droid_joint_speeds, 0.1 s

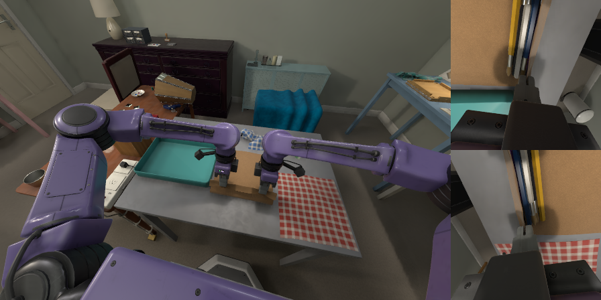R joints 109 27 67 105 -37 -92 5, 412 -57 74, -21 -1 -98, 98 2 -21, 2. L joints 108 35 68 110 -40 -94 8, 407 93 74, -21 0 -98, -98 -3 21, 2. Torso joints 637. Base. Camera 127 18 591, 64 15 -75, 23 -97 0

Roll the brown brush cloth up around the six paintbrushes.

[-0.04, -0.09, 0.00, -0.29, 0.23, -0.17, -0.14, 0.97, -0.05, -0.12, 0.00, -0.36, 0.28, -0.18, -0.17, 0.97, 0.000, 0.000, 0.000, 0.00]
